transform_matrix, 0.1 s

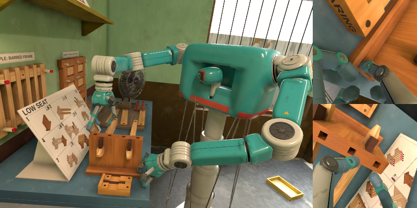R 589 -133 207, 5 8 -100, 60 -80 -4, 24, tips 0 -19 123, 97 0 108, 0 18 123, -97 0 108. L 492 -7 30, 20 -71 -68, 81 -27 52, 5, tips 0 -1 123, 19 0 91, 0 -19 91, -19 0 91. Base. Camera 866 456 505, -64 -70 -31, -76 65 10
right matrix: 0.799 0.600 0.045 0.589 0.595 -0.799 0.085 -0.133 0.087 -0.041 -0.995 0.207; gripper: 0.024; thumb: 0.000 -0.019 0.123; index: 0.097 0.000 0.108; middle: 0.000 0.018 0.123; ring: -0.097 0.000 0.108
left matrix: 0.549 0.811 0.202 0.492 0.654 -0.267 -0.707 -0.007 -0.520 0.521 -0.677 0.030; gripper: 0.005; thumb: 0.000 -0.001 0.123; index: 0.019 0.000 0.091; middle: 0.000 -0.019 0.091; ring: -0.019 0.000 0.091
base: 0.000 0.000 0.000

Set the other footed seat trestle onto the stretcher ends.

right matrix: 0.950 0.310 0.035 0.561 0.307 -0.949 0.073 -0.162 0.055 -0.059 -0.997 0.210; gripper: 0.025; index: 0.096 0.000 0.109; middle: 0.000 0.019 0.123; ring: -0.096 0.000 0.109
left matrix: 0.548 0.811 0.203 0.492 0.657 -0.268 -0.705 -0.007 -0.518 0.520 -0.680 0.028; thumb: 0.000 0.000 0.123; index: 0.019 0.000 0.092; middle: 0.000 -0.020 0.091; ring: -0.019 0.000 0.092
